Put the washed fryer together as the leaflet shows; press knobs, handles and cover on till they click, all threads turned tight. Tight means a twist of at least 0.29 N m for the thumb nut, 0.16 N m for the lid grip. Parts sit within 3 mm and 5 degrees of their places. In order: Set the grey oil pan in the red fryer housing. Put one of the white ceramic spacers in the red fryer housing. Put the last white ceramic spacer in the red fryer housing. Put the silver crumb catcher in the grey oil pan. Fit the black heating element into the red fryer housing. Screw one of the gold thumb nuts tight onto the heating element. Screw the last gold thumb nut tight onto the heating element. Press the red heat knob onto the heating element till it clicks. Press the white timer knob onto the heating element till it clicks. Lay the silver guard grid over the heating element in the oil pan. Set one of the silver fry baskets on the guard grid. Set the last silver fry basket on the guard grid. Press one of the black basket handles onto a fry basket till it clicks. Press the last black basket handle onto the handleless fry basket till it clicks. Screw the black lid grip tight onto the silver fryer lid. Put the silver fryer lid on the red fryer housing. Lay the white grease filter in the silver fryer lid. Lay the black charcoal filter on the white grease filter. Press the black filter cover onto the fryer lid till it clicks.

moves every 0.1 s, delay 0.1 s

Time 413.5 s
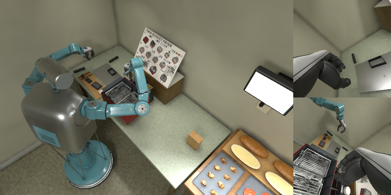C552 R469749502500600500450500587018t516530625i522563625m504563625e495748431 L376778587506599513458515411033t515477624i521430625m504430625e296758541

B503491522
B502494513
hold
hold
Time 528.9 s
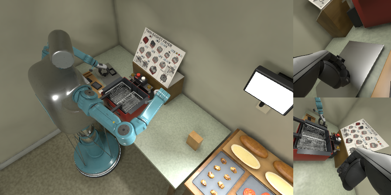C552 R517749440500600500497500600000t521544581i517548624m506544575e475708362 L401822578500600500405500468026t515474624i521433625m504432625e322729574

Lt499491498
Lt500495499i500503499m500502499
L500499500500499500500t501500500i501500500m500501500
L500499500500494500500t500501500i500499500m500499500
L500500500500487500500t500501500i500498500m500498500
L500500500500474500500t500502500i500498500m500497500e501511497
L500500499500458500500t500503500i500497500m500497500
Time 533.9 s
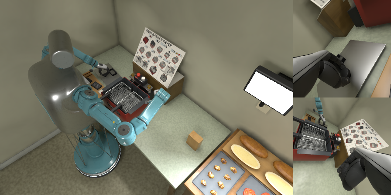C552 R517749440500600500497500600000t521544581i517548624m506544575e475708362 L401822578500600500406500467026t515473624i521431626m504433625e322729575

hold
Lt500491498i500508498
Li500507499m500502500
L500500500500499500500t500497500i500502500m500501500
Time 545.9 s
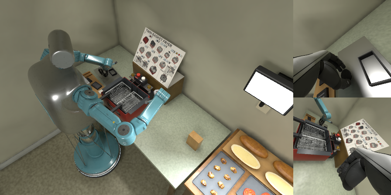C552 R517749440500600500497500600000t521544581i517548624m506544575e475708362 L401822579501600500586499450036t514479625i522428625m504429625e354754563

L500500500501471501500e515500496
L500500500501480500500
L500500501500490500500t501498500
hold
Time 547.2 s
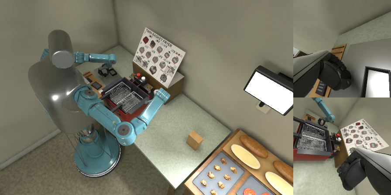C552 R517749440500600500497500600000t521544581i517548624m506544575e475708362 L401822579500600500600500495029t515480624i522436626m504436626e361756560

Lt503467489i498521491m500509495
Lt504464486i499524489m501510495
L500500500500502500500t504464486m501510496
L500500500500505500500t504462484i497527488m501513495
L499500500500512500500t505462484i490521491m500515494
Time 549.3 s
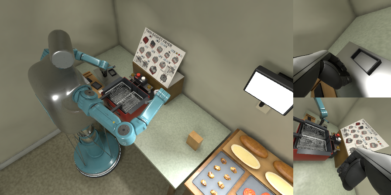C552 R517749440500600500497500600000t521544581i517548624m506544575e475708362 L402822579500600500545500411021t520475624i521441625m504437625e346750567

Lt497470489
L499503500
Lt496469488i499518492m501511495
L499503500499505500500
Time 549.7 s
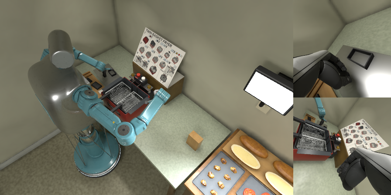C552 R517749440500600500497500600000t521544581i517548624m506544575e475708362 L402822579500600500528500404021t520475624i521441625m504437625e342748569

L499503500500521500500t496468488
L498503500500530500500t496466487i497518492m500512495
L498502501500521500500t496466486
Lm501513495
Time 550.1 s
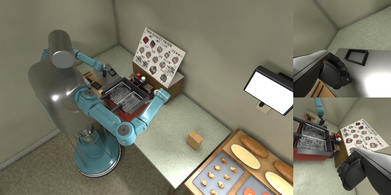C552 R517749440500600500497500600000t521544581i517548624m506544575e475708362 L402822578500600500504500400020t519474624i522442624m504437625e338745570

hold
Lt496467487i501519492
L498503500500506500500
L498503501500521500500t495468487i500517492e487488505
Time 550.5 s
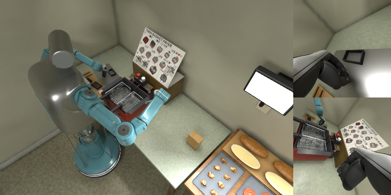C552 R517749440500600500497500600000t521544581i517548624m506544575e475708362 L402822578500600500497500400019t518474624i520442624m505437625e336744571

L498502501500530501500t496470488i498511495
L497502501500521501500t496474490i499505498m500514494
L498501501t498482494i500506499m500517494
Lt504513506i501487505m499492504
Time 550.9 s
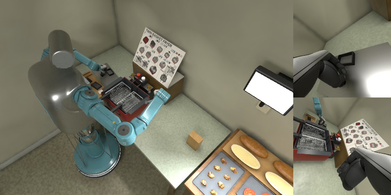C552 R517749440500600500497500600000t521544581i517548624m506544575e475708362 L401822578499600500467500406000t511457618i520451621m505446621e331740572

Lt505512506
hold
Lm500497501
Li500499500
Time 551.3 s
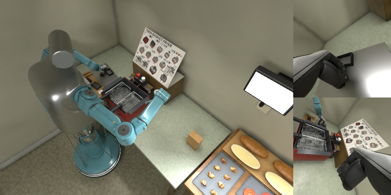C552 R517749440500600500497500600000t521544581i517548624m506544575e475708362 L401822578500600500466500406012t515467624i521440625m504439625e331740572

hold
Lt500503500i500497500m500497500
Lt500508500i500492500m500492500
Lt500513500i500487500m500488500
Li500490500m500490500
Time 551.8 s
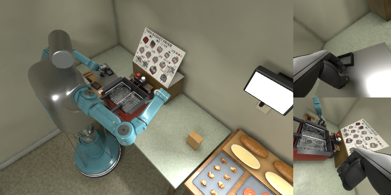C552 R517749440500600500497500600000t521544581i517548624m506544575e475708362 L401822578500600500466500406023t515472624i521434625m504434625e331740572

hold
hold
Li500497500
hold
hold
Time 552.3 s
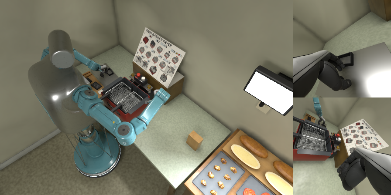C552 R517749440500600500497500600000t521544581i517548624m506544575e475708362 L401822578500600500466500406040t515481624i521426625m504426625e331740572

L500499500
L500497500
L500494500
L500490500
L500486500i500501500
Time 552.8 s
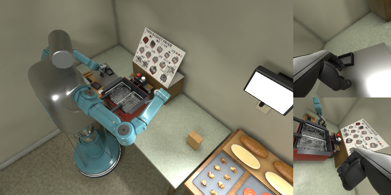C552 R517749440500600500497500600000t521544581i517548624m506544575e475708362 L401821578500600500466500406040t515481624i521425625m504426625e330739572

L498485500
L486489501
L475494501500499500500
L480498500500492500500
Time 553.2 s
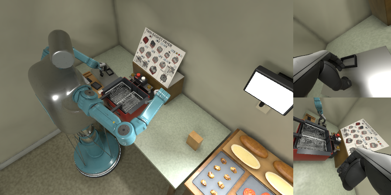C552 R517749440500600500497500600000t521544581i517548624m506544575e475708362 L399816579500600500466500406040t515481624i521426625m504426625e327736573

L492500500500483500500
L500501500500471500500e521512500
L501501501500461500500
L501500501500456500500
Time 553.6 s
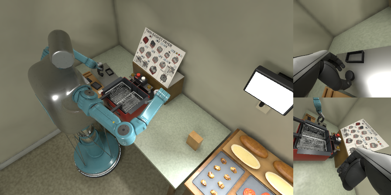C552 R517749440500600500497500600000t521544581i517548624m506544575e475708362 L394815579500600500490500401040t515481624i521426625m504426625e327738573

L500500500500455500500
L500500500500455501500e531516493
L500500500500455501500
L500500500500458500500
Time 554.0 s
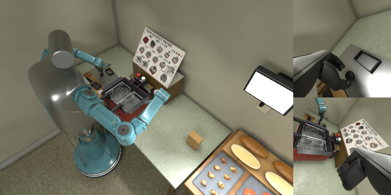C552 R517749440500600500497500600000t521544581i517548624m506544575e475708362 L394815579500600500553500415040t515481624i521426625m504426625e340746570

L500500499500462500500
L500500500500471500500e515506496
L500501500500480500500
L500505501500490500500
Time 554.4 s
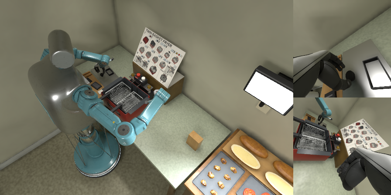C552 R517749440500600500497500600000t521544581i517548624m506544575e475708362 L394815579500600500589500455040t515481624i521426625m504426625e348750567

L500509500
L500512500
L500512500
L500510500
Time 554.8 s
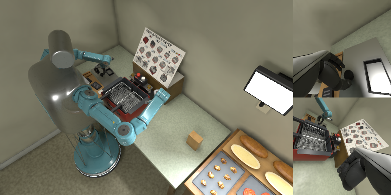C552 R517749440500600500497500600000t521544581i517548624m506544575e475708362 L394818579500600500593500463040t515481624i521426625m504426625e349752566

L500508500
hold
hold
hold
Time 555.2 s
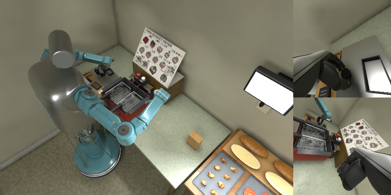C552 R517749440500600500497500600000t521544581i517548624m506544575e475708362 L394822579500600500593500463040t515481624i521426625m504426625e350753565

L500500501t500495500i500505500m500506500
L499501502t500489500i500510500m500511500
L499500501500502500500t500489500i500511500m500512500
L500500500500505500500t500494500i500504500m500505500
L500501500500512500500t500492498i500505499m500502499
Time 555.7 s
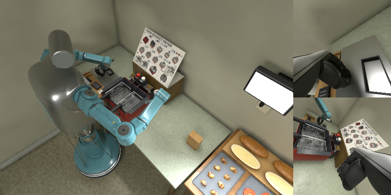C552 R517749440500600500497500600000t521544581i517548624m506544575e475708362 L394822579500600500593500462027t515475625i521433626m504434626e350753565

L500502500500519500500t502472490i499518494m500509496
L500502500500519500500t504455478i499530487m501515493e493494505
L500503500500517500500t504451473i499535483m501517492
L500502501500516500500t503451472i499536482m501518492
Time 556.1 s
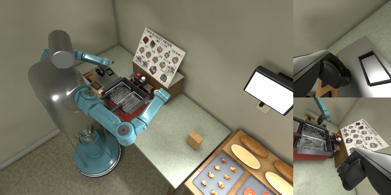C552 R517749440500600500497500600000t521544581i517548624m506544575e475708362 L394822579500600500582500443024t518473624i520433626m504436625e347751566

L500502501500515500500t502452473
L500502501500510500500t500453473
Lt498454475i498535483m501514493
Lt496457478i499532486m501513494
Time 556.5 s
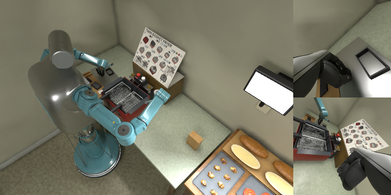C552 R517749440500600500497500600000t521544581i517548624m506544575e475708362 L394822579500600500570500428021t522472624i521433625m504438625e344750568

Lt495460481i499530488m501512495
L500503500500502500500t493464483i499527489m501510495
L500503500500511500500t493465485m501510496
L499502499500519500500t493466485i505528489
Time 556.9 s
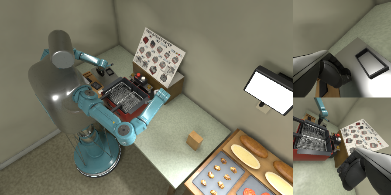C552 R517749440500600500497500600000t521544581i517548624m506544575e475708362 L394822579500600500568500427022t521472624i515432625m503438625e344750568

L499502499499515500500t492465485
L500503500m502511495
L500503500500502501500t492466485i493523491
Li491519493
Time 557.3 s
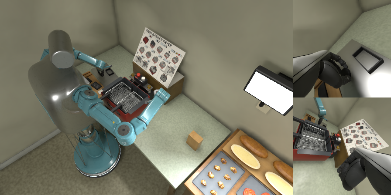C552 R517749440500600500497500600000t521544581i517548624m506544575e475708362 L394822579500600500554500416020t520472624i530437625m503437625e341748569

Lt493467486
L499503499499504500500t494465485i494524490m503514494
L499503499499518500500e489492504
L499503499499531500500
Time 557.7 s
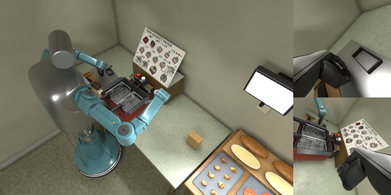C552 R517749440500600500497500600000t521544581i517548624m506544575e475708362 L394822579500600501553501415021t518471624i525435625m502436625e341748569

L498503498500525500500t496463483i498526489m502517493
Lt496461481i500526489m501518492
Lt495459480i501527488m501518492
Lt496457478i504529487m502519491
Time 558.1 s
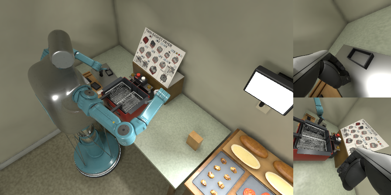C552 R517749440500600500497500600000t521544581i517548624m506544575e475708362 L394822579500600501526501403022t518472624i516436625m503434626e336745570

L499502500499503500500m502520491
L499502500499518500500t496458479i496521490
L498502500500531500500t498460480m501520491
L497502499500525501500e485488504
